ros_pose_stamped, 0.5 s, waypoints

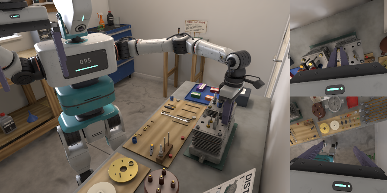R 420 -200 461, 0 0 -100, 0 -100 0, 128. L 600 403 160, 0 0 -100, 26 -97 0, 12. Base. Camera 953 -205 652, -73 46 -50, 55 83 -5
right_pose: {position: {x: 0.4200, y: -0.1998, z: 0.4607}, orientation: {x: -1.000, y: 0.000, z: -0.001, w: 0.001}}
right_gripper: {position: 0.1280}
left_pose: {position: {x: 0.6004, y: 0.4033, z: 0.1602}, orientation: {x: -0.992, y: -0.130, z: -0.002, w: 0.000}}
left_gripper: {position: 0.0121}
base: {forward: 0.0000, left: 0.0000, turn_left: 0.000}

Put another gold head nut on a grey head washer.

right_pose: {position: {x: 0.4201, y: -0.2000, z: 0.4607}, orientation: {x: -1.000, y: 0.001, z: -0.001, w: 0.001}}
left_pose: {position: {x: 0.6005, y: 0.4030, z: 0.1667}, orientation: {x: -0.991, y: -0.134, z: -0.002, w: 0.000}}
left_gripper: {position: 0.0271}
